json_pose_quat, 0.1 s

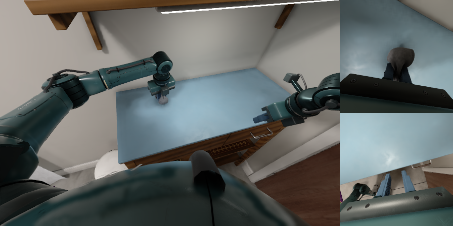R 451 -247 245, 35 16 -92, 42 -91 0, 30. L 552 155 172, 15 10 -98, 63 -78 1, 14. Base. Head 12 50. Camera 104 16 613, 63 14 -76, 21 -98 0
{"right": {"position": [0.451, -0.247, 0.245], "rotation": [0.041, -0.958, -0.211, -0.190], "gripper": 0.030}, "left": {"position": [0.552, 0.155, 0.172], "rotation": [0.024, -0.938, -0.334, -0.086], "gripper": 0.014}, "base": [0.000, 0.000, 0.000], "head": [0.211, 0.869]}

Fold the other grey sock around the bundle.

{"right": {"position": [0.451, -0.247, 0.244]}, "left": {"position": [0.552, 0.156, 0.185], "gripper": 0.007}, "head": [0.209, 0.868]}
